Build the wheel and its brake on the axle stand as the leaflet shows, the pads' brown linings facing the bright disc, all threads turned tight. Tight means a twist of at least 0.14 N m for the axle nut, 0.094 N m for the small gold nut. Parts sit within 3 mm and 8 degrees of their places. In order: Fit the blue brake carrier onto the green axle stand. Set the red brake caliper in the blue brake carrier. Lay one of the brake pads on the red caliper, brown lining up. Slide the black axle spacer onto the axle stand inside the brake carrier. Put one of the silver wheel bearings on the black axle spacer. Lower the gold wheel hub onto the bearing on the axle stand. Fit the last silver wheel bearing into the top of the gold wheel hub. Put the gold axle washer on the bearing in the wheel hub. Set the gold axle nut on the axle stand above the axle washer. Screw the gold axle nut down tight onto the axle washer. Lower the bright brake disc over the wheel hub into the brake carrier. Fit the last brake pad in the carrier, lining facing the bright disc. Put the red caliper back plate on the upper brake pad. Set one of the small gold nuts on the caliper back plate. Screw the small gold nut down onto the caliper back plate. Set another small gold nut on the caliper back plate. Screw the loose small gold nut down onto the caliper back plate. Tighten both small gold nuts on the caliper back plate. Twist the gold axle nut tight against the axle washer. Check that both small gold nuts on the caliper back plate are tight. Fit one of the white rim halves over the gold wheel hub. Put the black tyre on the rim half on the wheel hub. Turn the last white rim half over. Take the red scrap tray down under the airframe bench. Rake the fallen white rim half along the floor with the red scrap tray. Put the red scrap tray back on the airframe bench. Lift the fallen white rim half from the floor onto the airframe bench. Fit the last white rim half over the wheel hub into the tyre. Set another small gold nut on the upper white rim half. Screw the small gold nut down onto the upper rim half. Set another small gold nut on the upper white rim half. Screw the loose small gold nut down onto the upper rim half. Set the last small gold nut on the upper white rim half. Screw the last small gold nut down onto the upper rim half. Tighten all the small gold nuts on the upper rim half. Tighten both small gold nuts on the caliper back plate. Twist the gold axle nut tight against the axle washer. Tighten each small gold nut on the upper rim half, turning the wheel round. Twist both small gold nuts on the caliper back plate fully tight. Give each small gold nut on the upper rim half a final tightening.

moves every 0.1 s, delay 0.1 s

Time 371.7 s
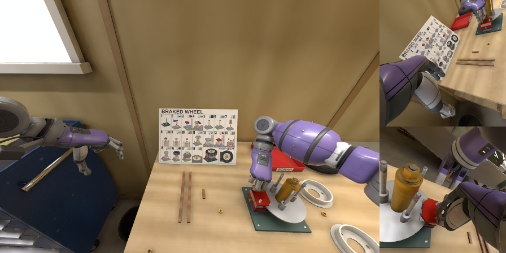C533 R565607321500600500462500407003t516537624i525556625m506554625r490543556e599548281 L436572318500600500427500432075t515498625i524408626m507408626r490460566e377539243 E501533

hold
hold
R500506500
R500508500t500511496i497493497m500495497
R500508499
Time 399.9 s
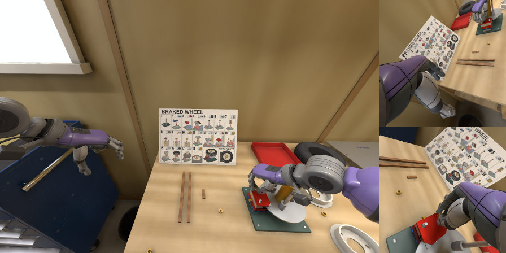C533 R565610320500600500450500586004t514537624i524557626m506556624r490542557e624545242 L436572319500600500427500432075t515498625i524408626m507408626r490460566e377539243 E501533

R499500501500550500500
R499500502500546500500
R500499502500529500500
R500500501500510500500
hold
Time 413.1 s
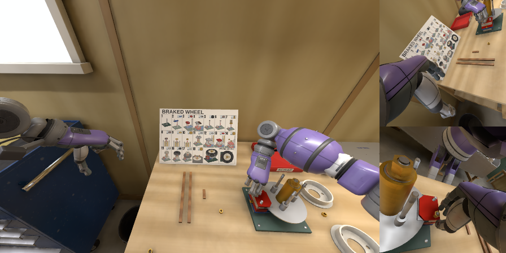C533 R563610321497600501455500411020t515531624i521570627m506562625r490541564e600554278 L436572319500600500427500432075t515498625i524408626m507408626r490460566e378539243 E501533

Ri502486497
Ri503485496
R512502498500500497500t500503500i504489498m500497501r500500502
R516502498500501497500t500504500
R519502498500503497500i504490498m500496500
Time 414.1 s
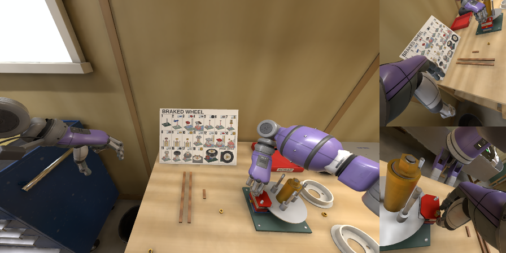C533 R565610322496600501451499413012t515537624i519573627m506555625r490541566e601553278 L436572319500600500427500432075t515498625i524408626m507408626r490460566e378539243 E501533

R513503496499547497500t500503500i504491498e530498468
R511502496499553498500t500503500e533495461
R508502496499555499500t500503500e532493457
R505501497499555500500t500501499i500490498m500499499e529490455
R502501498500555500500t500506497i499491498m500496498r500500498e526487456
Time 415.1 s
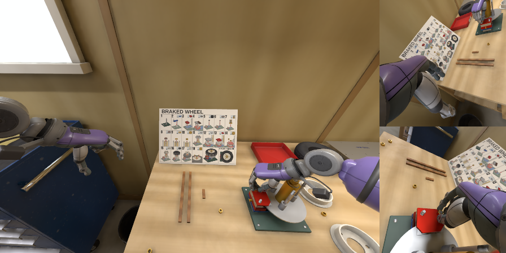C533 R567610320500600499420500560000t516543623i525566626m506549624r490541562e623545245 L436572319500600500427500432075t515498625i524408626m507408626r490460566e377539243 E501533

R500500501501540501500r500500497
R500500501501542501500t500511496i498492498m499496498r500501497e499514494
R500500501501545501500t500512496
R501500501501551500500e489531510
R501499502501545500500t501513495i499494499r500501498
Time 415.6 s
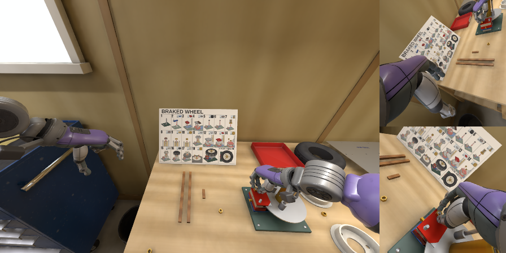C533 R567610319499600499480501598000t516542624i524564625m506548624r490541557e623549242 L436572318500600500427500432075t515498625i524408626m507408626r490460566e377539243 E501533

R498499501502525501500
Rt501513495m500496498r500501499
R498498501501501500500t501511496i499496499
Rm500495498
hold
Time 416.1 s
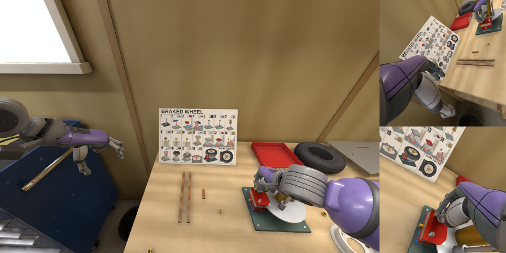C533 R568610320500600500521500598000t515543623i524560625m506548624r490543556e620556246 L436571318500600500427500432075t515498625i524408626m507408626r490460566e377538243 E501533

R497499501t501510496m499496498
R497499500501498501500t500502499i500500499m500503499r500499504
R497499500500495501500t500492500i500503500m500511500r500498508
R497499500500492501500t500488501i501504501m500514501r500499507
R498499500500482501500t500487501r500499506
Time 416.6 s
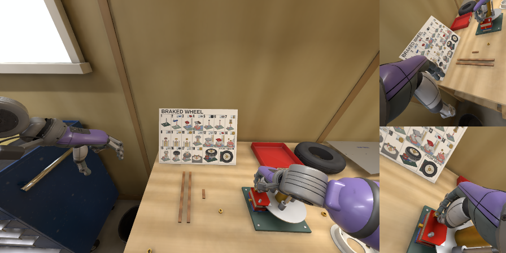C533 R568610320500600500519500598000t515542623i523560624m506552624r490541560e620556245 L436572318500600500427500432075t515498625i524408626m507408626r490460566e377538243 E501533

R499501499500463500500t501491501
R501500499500452500500t500498500
R502500500501454501500e507479493
R501500500501459501500
R501500500500460501500i499497499
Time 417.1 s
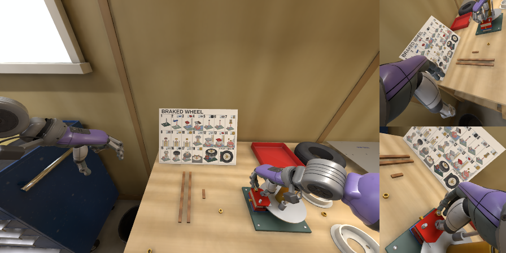C533 R567610320500600500459500591019t515530624i524565626m506563625r490540566e624547241 L436572318500600500427500432075t515498625i524408626m507408626r490460566e377538243 E501533

R500500500500460500500i499496499
R500500500500458500500t500501500
R499500498500454500500i500493499
R498500496499448500500i500492498
R498501494499443500500i501490498
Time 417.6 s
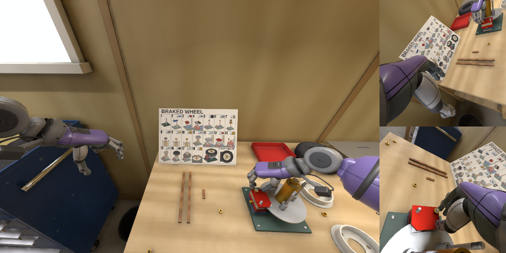C533 R568610321500600502408500540020t515531624i522568627m506563625r490540566e621550247 L436572318500600500427500432075t515498625i524408626m507408626r490460566e377538243 E501533

R498501492498441500500i503489497e474513543
R499502489498440499500i504489497e471505545
R502502489498440498500e470500542
R505500497500441498500i500489497e469498540
R502501501500443498500e471493535
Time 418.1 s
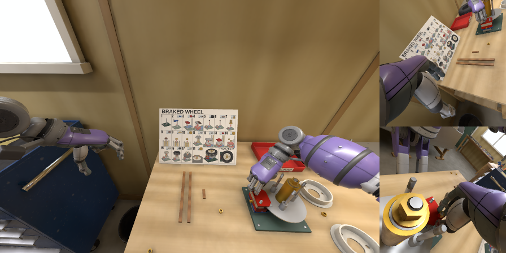C533 R567610321498600501418499443017t515531624i524561625m506564626r490540566e608555269 L436572319500600500427500432075t515498625i524408626m507408626r490460566e377539244 E501533

R501500501500458498500i500502501m501496499
R501500500500480498500i500506502
Rm501495498
Rm500495498
Rm500495498
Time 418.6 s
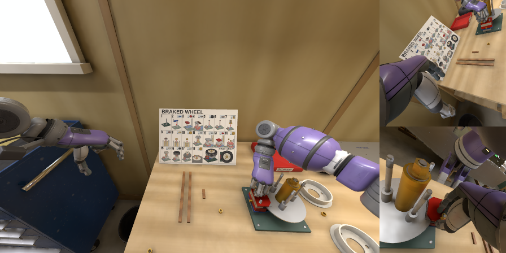C533 R567610321499600500463500407017t515531624i524561625m507565626r490540566e600554279 L436572319500600500427500432075t515498625i524408626m507408626r490460566e377539243 E501533

Ri500501500
R501500501500501500500m500495498
R500500501e501497501
R497500500m500494498
R495501500
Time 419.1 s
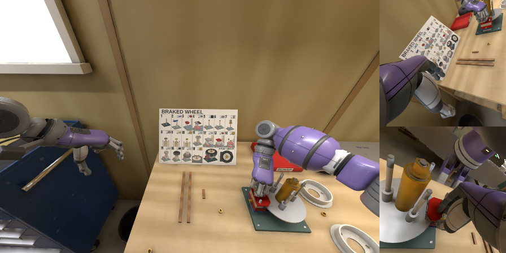C533 R567610320499600500463500407017t515531624i524563625m507564625r490540566e600553279 L436572319500600500427500432075t515498625i524408626m507408626r490460566e377538243 E501533

R495500500
R496500500m499496499
hold
Rm499499500
hold
hold
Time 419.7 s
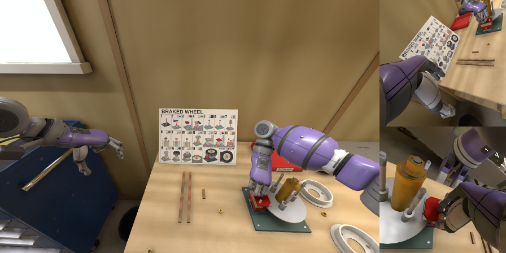C533 R565610320499600500462500408015t515531624i524563625m506560625r490540566e599553279 L436572319500600500427500432075t515498625i524408626m507408626r490460566e377539243 E501533

R500501500500501499500t500504500i500496500m500501500
R500501500500503499500
R500500500500504500500t500504500i500495500m501501501
R501500500500504500500t500504500i500495500m501501501
R501500500500507500500t500504500i500495500
R500501500500511500500t500502500
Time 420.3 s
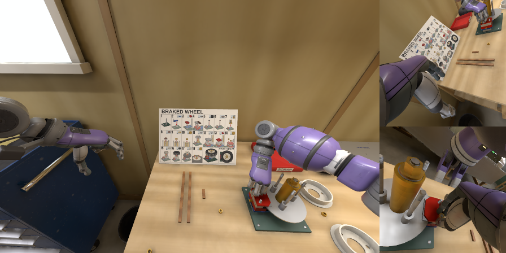C533 R565610320500600500457500410009t515535624i524558625m507561625r490540566e600553279 L436572319500600500427500432075t515498625i524408626m507408626r490460566e377539243 E501533

R500501500500525500500t500504499i499498499m499497499
R500501500500542501500t501509497i499496498m499494498r500500497
R500501499500552501500t502514495i498495498m499493497e530498466
R500501499500556501500t503513495i498494498r500500497
R500500500500556500500t503513496i498493498m500494498r500500497
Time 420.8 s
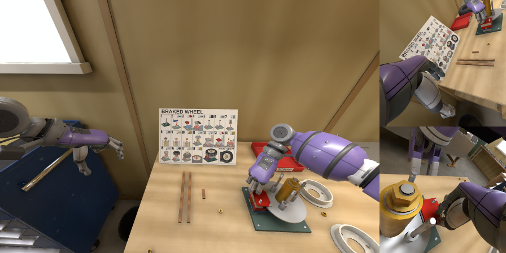C533 R566610320500600500416500446004t514538624i524555625m506559625r490540563e608553269 L436572319500600500427500432075t515498625i524408626m507408626r490460566e377539243 E501533

R500500500501555500500
R500500500501553501500r500500497
R500501500501551501500e519483465
R500501500500548500500r500501497
R500501500500544500500
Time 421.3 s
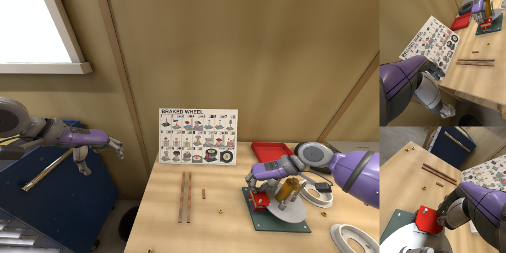C533 R566610320501600500407501538004t514538624i524555625m506559625r490541559e621548249 L436572319500600500427500432075t515498625i524408626m507408626r490460566e377538243 E501533

R500501500501540501500
R500501500501540501500r500501498e502502489
R500501500500542500500e499514493
R500501501500544500500
R500501501500549500500e491528507
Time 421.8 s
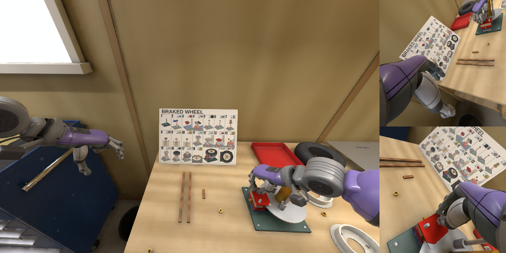C533 R565610319500600500457500590003t514539624i524555625m506559625r490542556e624547242 L436572319500600500427500432075t515498625i524408626m507408626r490460566e377539243 E501533

R501501501500550500500
R502500501501537500500
hold
R502500501500503499500
hold
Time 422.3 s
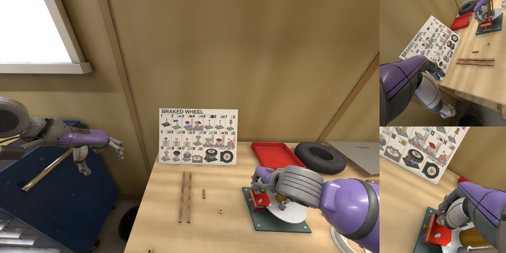C533 R565610319499600501521499598004t515538624i524555626m506559625r490542556e619558246 L436572318500600500427500432075t515498625i524408626m507408626r490460566e377539243 E501533

hold
R502501501499498500500t503510496i499494497m500496498r500501500
R503501501499496500500t501504499i499498499m500498499
R503501501500493499500t500499500i500501500m500501500r500499500
R502501501500488499500i500501500m500502500r500499500
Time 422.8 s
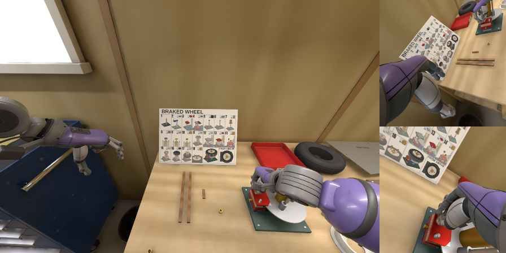C533 R565610320499600500519500598004t515538624i524555625m506559625r490543556e619558246 L436572319500600500427500432075t515498625i524408626m507408626r490460566e377539243 E501533

R502501500499472500500t499499500i500502500m500503500
R502502500499456500500t499498500i499502500m500503500
R502502500500452500500t499495500i500506500m500505500r500500501e510474490
R502502500500455500500t499494500i500506500m500502500r500499505
R502502501500458501500t499494500i500505500m501500500r500499505
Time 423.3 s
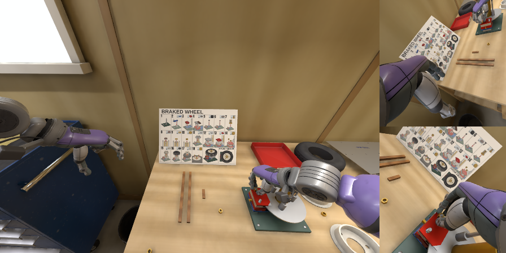C533 R565610320501600500466501594012t516535624i524560625m506563625r490542556e623549242 L436572319500600500427500432075t515498625i524408626m507408626r490460566e377539243 E501533

R501501501500459501500t499495500i500504500r500499506
R501501501500458501500i500503500m500499500r500499505
R500501501500457501500i500503500r500499505
R500501502500450501500t500505499i500498499m500498499r500500502
R499501502500444501500t501511498i499494499m500496499r500501498
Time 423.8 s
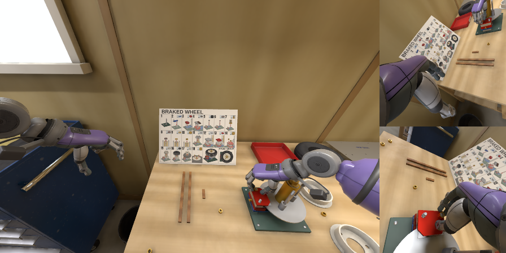C533 R566611320501600499412501547020t515529624i524566625m506563625r490540565e621550247 L436572319500600500427500432075t515498625i524408626m507408626r490460566e377539243 E501533

R499500502500442501500t501514496i499492498m500495498r500500497
R499500502500442501500i499493499r500500497e472508544
R500500501500442500500t499502499i500495499m500499500r500500497
R500500501500442500500t499502500r500500497e469497542
R502500500500443499500t498492502i501493499m500505502r500500505
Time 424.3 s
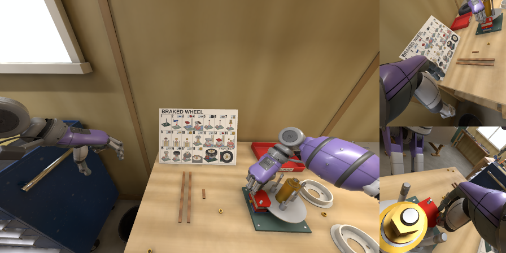C533 R565610320500600500413500450011t517538622i523569626m506558623r490541562e609556268 L436572319500600500427500432075t515498625i524408626m507408626r490460566e377539243 E501533

R504500499500451499500t498492503i502491499e477488528
R507500498499472498500t499493502i503489498e489489515
Rt500498500i503487497
Rt500501499i503486496
Ri503485496
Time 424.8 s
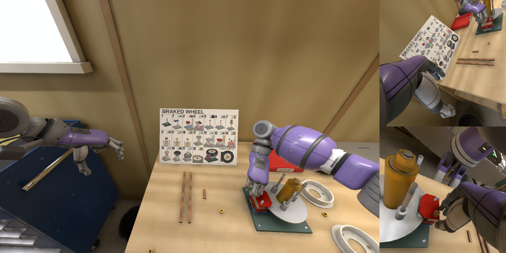C533 R563610321498600500461499408022t515530625i520570627m506563625r490541566e600553280 L436572318500600500427500432075t515498625i524408626m507408626r490460566e378539243 E501533

R515502498t500505500i503488498m500496500
R521502497500500498500t500504500i503490498
R524502497500502497500t500504500i504490499m500495500
R523502496499503497500t500504500m500495500
R521502496499505496500m500495500
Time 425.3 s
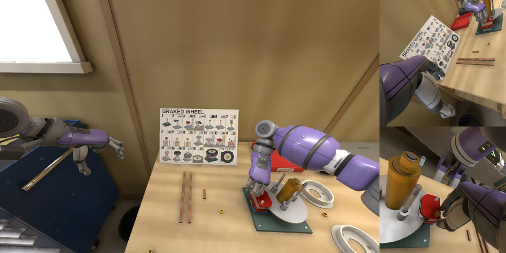C533 R565610321497600501458500409016t515534624i518572627m506559625r490541566e601553279 L436572318500600500427500432075t515498625i524408626m507408626r490460566e378538243 E501533

R519503496499507496500t500504500i506483498m500495500
R517503496499516497500t500504500i507498499m501495500
R516503496499534497500t500504500i506518497m501495500
R514503496499550497500t500504500i506522497e530497466
R512503495498556498500t500502499i502513498m500495498e533494459
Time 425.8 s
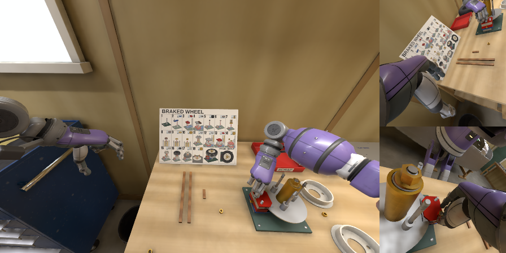C533 R567610321498600501432500426013t515540624i522582627m506554627r490541566e606553273 L436572318500600500427500432075t515498625i524408626m507408626r490460566e378538243 E501533

R509503494498558499500t501507498i500499500m500491496r500500498e533491454
R505503495499558500500t501511496i499492501m500491496r500500497e530488452
R501501497500558500500t501513495i500493501m500494497
R500500498500554501500r500500497
R500500499501550501500i500498500m499494497r500500497
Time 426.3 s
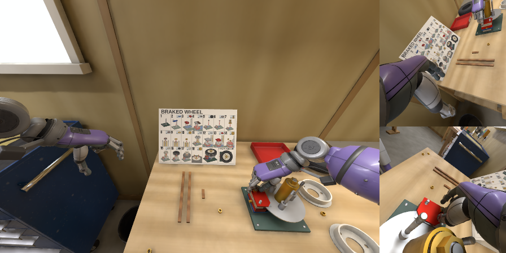C533 R569611320501600500402501519009t517545623i523590626m507550625r490541564e620549252 L436572319500600500427500432075t515498625i524408626m507408626r490460566e377539243 E501533

R500500500501545501500r500500497
R499500499501542501500t498496502i500503499m500501501r500500504
R498500499501538501500i500501499
R498499500501528501500i500500499
Ri500497500m500501500
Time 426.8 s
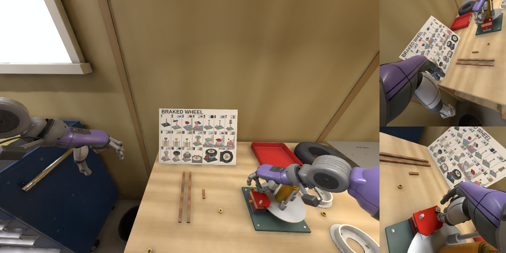C533 R569611319501600500445501583009t517546623i523589626m506550625r490540565e624544241 L436572319500600500427500432075t515498625i524408626m507408626r490460566e377539243 E501533

Ri500496500
Ri500496500
Ri500496500
Ri500496500
Rt498496501i500496500
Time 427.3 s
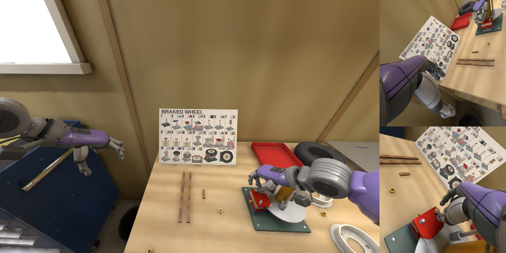C533 R569611319500600500453500588007t517545624i523583626m506550625r490541566e624544241 L436572319500600500427500432075t515498625i524408626m507408626r490460566e377539243 E501533

Rt498489500i501484500m500510500
Rt498485501i500482500m500514501
Rt498486500m500512500
Rt499490500
Rt499493500
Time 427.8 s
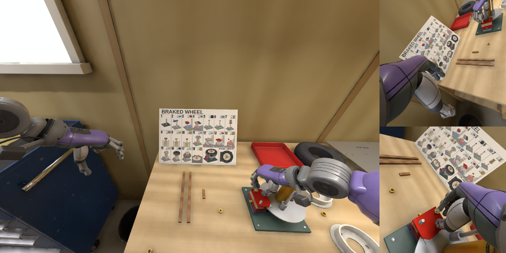C533 R569611319500600500453500588019t515531624i524566626m506563625r490541566e624544241 L436572319500600500427500432075t515498625i524408626m507408626r490460566e377539243 E501533

Rt500499500
Rt500502500
Ri500497499
Rt500502500
Rt500502500
Ri500497499
Rt500498500i500500499m500503500
R500492499t500497500i500501499
R499481499t500496500
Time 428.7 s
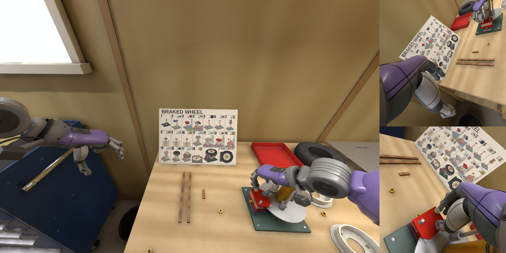C533 R569610319500600500453500589022t515529624i524566625m506566625r490541566e624544241 L436572319500600500427500432075t515498625i524408626m507408626r490460566e377539243 E501533

R492473497500498500500
R483473493500495500500t500499500i500501500
R472484490500492500500
R463498486500489500500
R458505484500488500500
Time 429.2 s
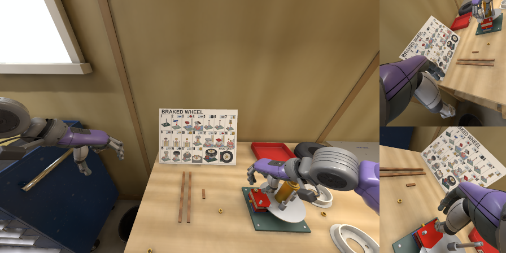C533 R560600316500600500446500584026t515526624i524567625m506567625r490541566e625542241 L436572319500600500427500432075t515498625i524408626m507408626r490460566e377539243 E501533

R458507484500487500500
R457507484500487500500
R457507484500487501500
R458506484499488501500
R459506484500488500500e485516524
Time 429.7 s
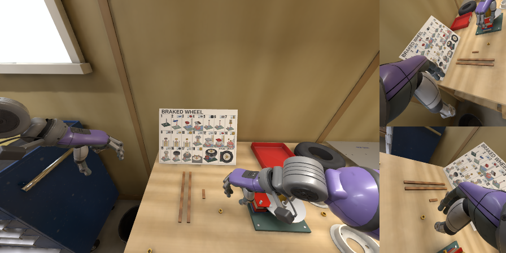C533 R538603308500600501428499570026t515526624i524567625m506567625r490541566e620550250 L436572319500600500427500432075t515498625i524408626m507408626r490460566e377539243 E501533

R458506483500487500500
R458506483500487500500
R459506485500488500500
R458506484500488500500
R457506484500488500500
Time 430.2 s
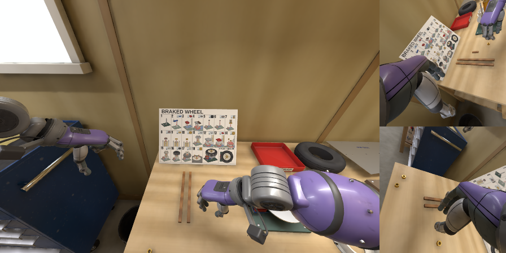C533 R516606299500600500415500552026t515526624i524567625m506567625r490541566e610560263 L436572319500600500427500432075t515498625i524408626m507408626r490460566e377539243 E501533

R458506484500488500500
R458507484500487500500e468514524
R459506483500487500500
R458506484500487501500
R459506484500488501500
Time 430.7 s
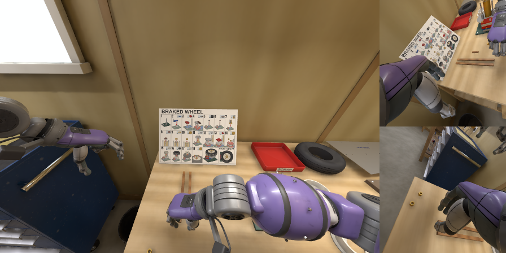C533 R494610291500600500405500531026t515526624i524567625m506567625r490541566e593568276 L436572319500600500427500432075t515498625i524408626m507408626r490460566e377539243 E501533

R459506484500488500500
R458506484500488500500
R462506485500489500500
R467505487500490500500
R480503492500494501500
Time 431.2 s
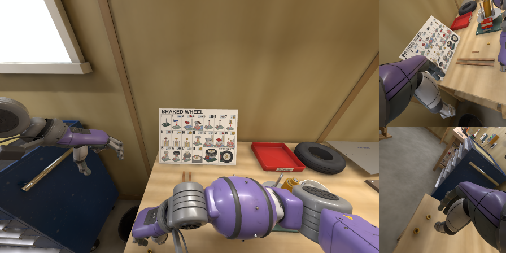C533 R473613283501600500401501511026t515526624i524567625m506567625r490541566e573574284 L436572319500600500427500432075t515498625i524408626m507408626r490460566e377539243 E501533

hold
hold
R501499500500500500500
hold
hold
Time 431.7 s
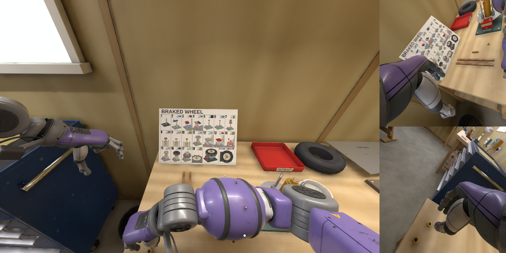C533 R470613282500600500400500507026t515526624i524567625m506567625r490541566e568575285 L436572319500600500427500432075t515498625i524408626m507408626r490460566e377539243 E501533

R500515501500498500500
R500530502500496500500
R501536501500496500500e502508493
R501532501500497500500
R501525501
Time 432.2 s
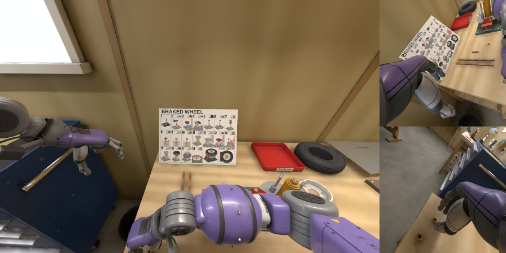C533 R470624282500600500400500502026t515526624i524567625m506567625r490541566e568578283 L436572319500600500427500432075t515498625i524408626m507408626r490460566e377539243 E501533

R500518500
R500508500
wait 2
Rt501503500m500498500
Rt501505500i500497500m500496500
Rm500496500
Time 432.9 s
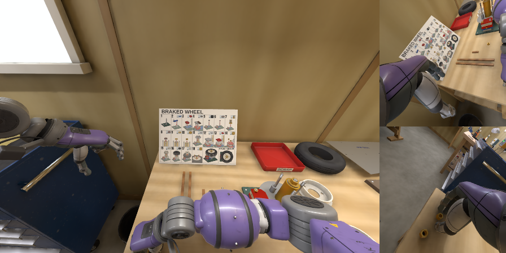C533 R470630282500600500400500501026t515526624i524567625m506567625r490541566e568580282 L436572319500600500427500432075t515498625i524408626m507408626r490460566e377539243 E501533

Rt500505500i500497501m500496500
Rt500506500i500497501m500496501
Ri500496500m500496500
Rt500507500i500494500m500495500
Rt500509499i500494500m500494500
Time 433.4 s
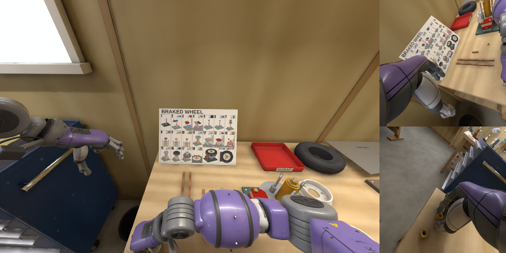C533 R470630282501600500400501501019t515527625i524562626m506560626r490541566e568580282 L436572319500600500427500432075t515498625i524408626m507408626r490460566e377539243 E501533

Rt500510499i500495500m500495500
Rt501510499i500494500m500494500
Rt501510499i500494500
Rt501507498i499497499m500499499
R500504500t501512496i498496497m499497497r500500498
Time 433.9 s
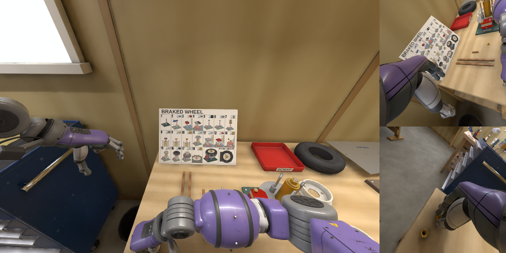C533 R470630282500600500400500501007t514532626i524555627m507553626r490541566e568580282 L436572319500600500427500432075t515498625i524408626m507408626r490460566e377539243 E501533

Rt502518493i498494496m499495496r500500497
Ri498493497
Ri498492497m500495498r500500497
Rt502515495i498491497r500500497
Ri498492498
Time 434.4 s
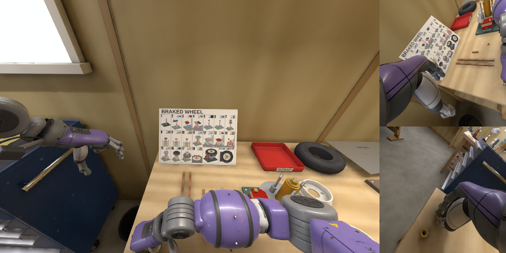C533 R470630282500600500400500501004t515535624i524555625m506552624r490541562e568580282 L436572319500600500427500432075t515498625i524408626m507408626r490460566e377539243 E501533

Rr500500497
R500501499
R500494500t502516495r500501497
R501484500
R509473503500496500500
